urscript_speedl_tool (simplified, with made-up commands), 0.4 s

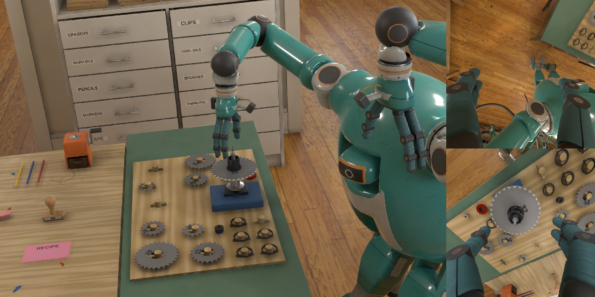R -47 885 1691, -1 100 -3, -37 -3 -93, 104, tips 0 -61 146, 12 61 148, -12 61 147. L 270 621 1127, 0 100 0, -42 0 91, 126, tips 0 75 145, 12 -74 147, -12 -74 147. Base. Camera 1092, -3 47 88, 100 7 0

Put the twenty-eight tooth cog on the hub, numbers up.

right: speedl(in_tool([-0.069, 0.229, 0.010, 0.01, -0.02, 0.82]), a=5)
right: rq_move(9)
right: set_thumb([0.000, -0.010, -0.002])
right: set_index([0.000, 0.000, 0.000])
right: set_middle([0.000, 0.000, 0.000])
left: speedl(in_tool([0.000, 0.000, 0.000, 0.00, 0.00, 0.00]), a=5)
left: rq_move(0)
left: set_thumb([0.000, 0.000, 0.000])
left: set_index([0.000, 0.000, 0.000])
left: set_middle([0.000, 0.000, 0.000])
set_base([0.000, 0.000, 0.000])
